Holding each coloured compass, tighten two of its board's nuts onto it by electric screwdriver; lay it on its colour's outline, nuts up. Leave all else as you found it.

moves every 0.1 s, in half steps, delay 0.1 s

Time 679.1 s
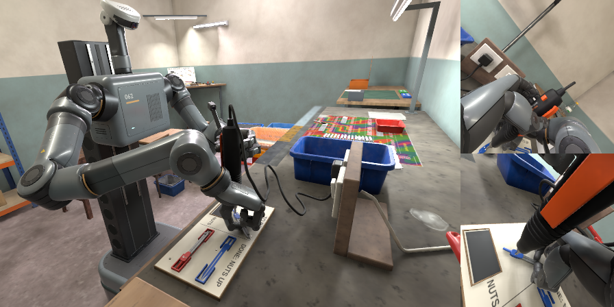C522 R502588356498600499599503511000t517534608i524553609m506545563r487539558e394559365 L498544371470499405405504530037t518480624i526426625m506426624r487463560e469580503

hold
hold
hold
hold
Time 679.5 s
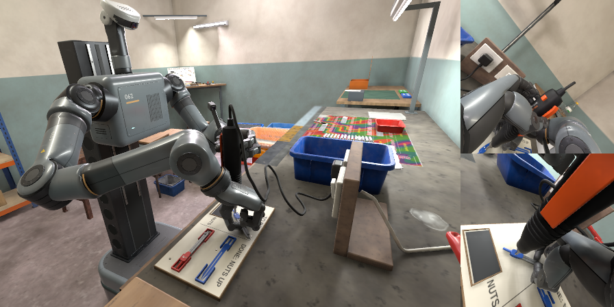C522 R502588356498600499599503511000t517534608i524553609m506545563r487539558e394559365 L498544371470499405405504530037t518480624i526426625m506426624r487463560e469580503

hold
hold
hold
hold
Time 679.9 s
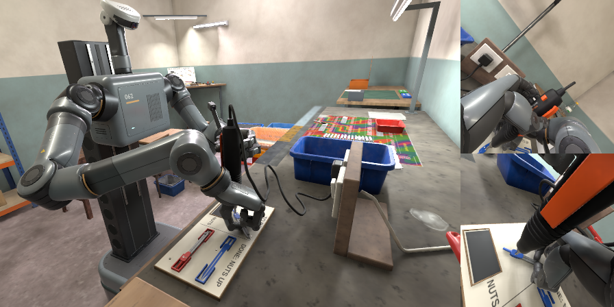C522 R502588356498600499599503511000t517534608i524553609m506545563r487539558e394559365 L498544371470499405405504530037t518480624i526426625m506426624r487463560e469580503

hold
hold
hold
L500496502t499493499i500502500m500501500r500497507
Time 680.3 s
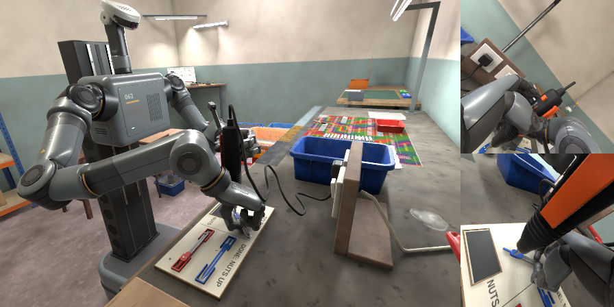C522 R502588356498600499599503511000t517534608i524553609m506545563r487539558e394559365 L498544371470499405405504530037t518480624i526426625m506426624r487463560e469580503

Lt499487497i500505499m500504499r500497505
L500496504t500479496i499509499m500509498r500497501
L499498506t503477495i499510498m500511497r500500497
Lr500500497
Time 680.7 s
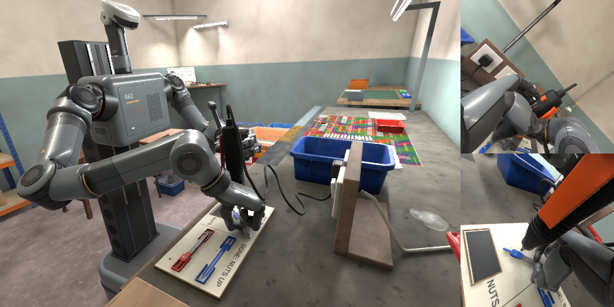C522 R502588356498600499599503511000t517534608i524553609m506545563r487539558e394559365 L498544372470499405405504530040t515481624i526424625m506424625r487460563e469580504

L500498504t505477495i499510498r500500497
Lr500500497
hold
Lr500499498
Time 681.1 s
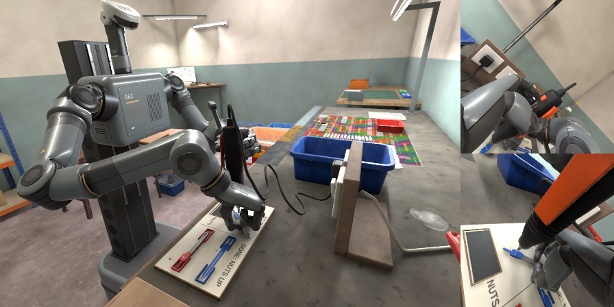C522 R502588356498600499599503511000t517534608i524553609m506545563r487539558e394559365 L499544372470499405405504530040t517481624i526424625m506424625r487460559e469580504

hold
hold
Lt504477495r500499499
hold
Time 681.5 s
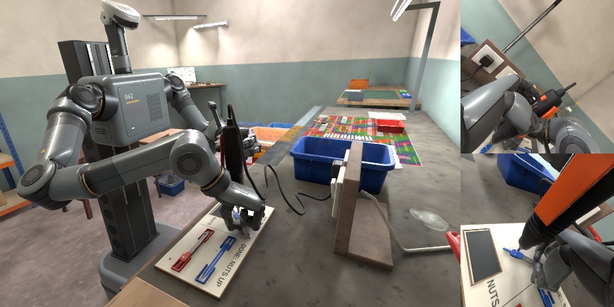C522 R502588356498600499599503511000t517534608i524553609m506545563r487539558e394559365 L499544372470499405405504530040t517481624i526424625m506424625r487459558e469580504

Lt503480496i499509498r500502500
hold
Li499509499
Lr500502501
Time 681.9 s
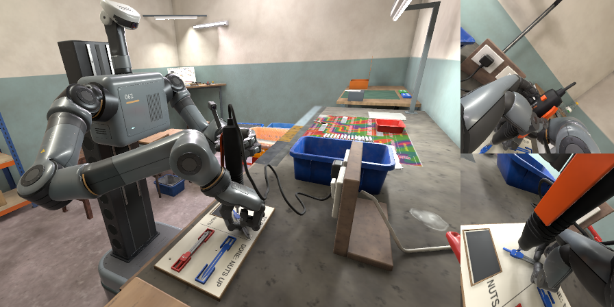C522 R502588356498600499599503511000t517534608i524553609m506545563r487539558e394559365 L499544372470499405405504530040t517481624i526424624m506424624r487460558e469580504

hold
Lm500509498
hold
hold
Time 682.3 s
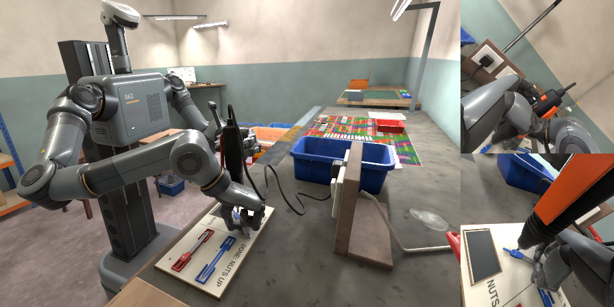C522 R502588356498600499599503511000t517534608i524553609m506545563r487539558e394559365 L498544372470499405405504530041t517481624i526424625m506424625r487462559e469580504

hold
hold
hold
hold
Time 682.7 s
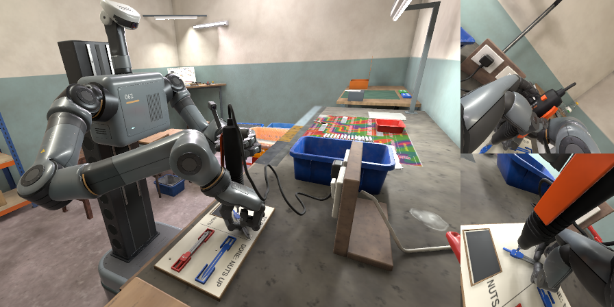C522 R502588356498600499599503511000t517534608i524553609m506545563r487539558e394559365 L498544372470499405405504530041t517481624i526424625m506424625r487462559e469580504

hold
hold
hold
hold
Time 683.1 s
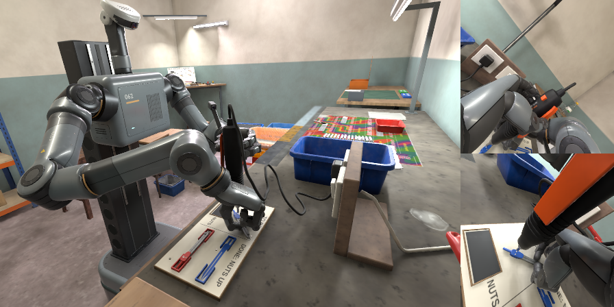C522 R502588356498600499599503511000t517534608i524553609m506545563r487539558e394559365 L498544372470499405405504530041t517481624i526424625m506424625r487462559e469580504

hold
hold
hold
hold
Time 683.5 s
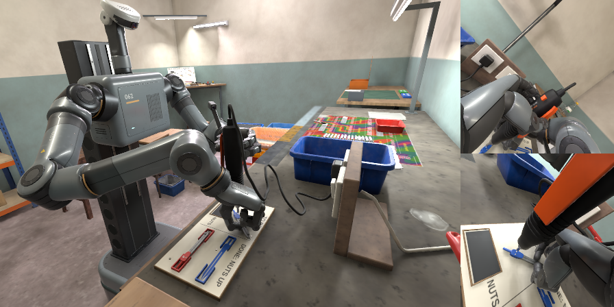C522 R502588356498600499599503511000t517534608i524553609m506545563r487539558e394559365 L499544372470499405405504530041t517481624i526424625m506424625r487462559e469580504

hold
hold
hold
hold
